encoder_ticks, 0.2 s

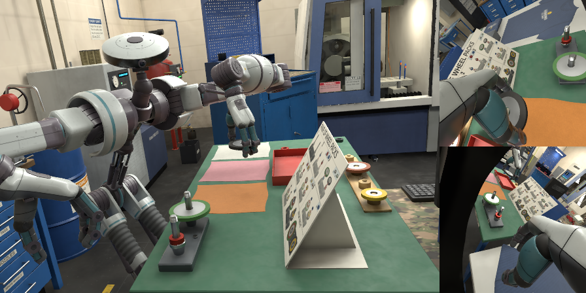R joints -10 94 53 80 127 -92 -73, 584 -655 226, 0 -1 -100, 32 95 -1, 58, tips 21 18 154, 30 97 155, 6 97 155. L joints 127 40 -78 129 81 -89 59, 554 19 208, -17 14 -98, -86 46 22, 75, tips 22 -4 154, 30 -101 154, 5 -99 154. Torso joints 382. Base. Camera 1184 -946 546, -57 77 -28, 82 57 -11
1931,3122,2650,2960,3493,996,1212,58,21,18,154,30,97,155,6,97,155,3496,2507,1157,3513,2971,1036,2723,75,22,-4,154,30,-101,154,5,-99,154,382,0,0,2048

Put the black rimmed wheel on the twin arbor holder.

1933,3122,2652,2960,3493,994,1214,59,22,18,154,30,97,155,6,97,155,3506,2447,1150,3492,2965,1030,2761,60,23,-26,154,30,-87,153,6,-95,153,380,0,0,2048
